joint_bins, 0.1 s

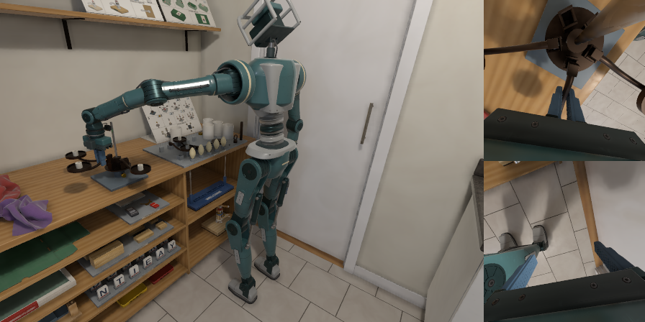R joints 1 27 -84 35 -156 9 60, 83 -329 482, 0 0 -100, 0 -100 0, 110. L joints 78 69 -108 45 -71 67 85, 414 657 923, 1 0 -100, -93 -38 -1, 10. Torso joints 500. Base. Camera -727 1040 1421, 60 -69 -41, -74 -67 5

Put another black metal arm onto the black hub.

128 128 128 128 128 128 128 255 126 127 128 126 129 127 127 0 128 128 128 128
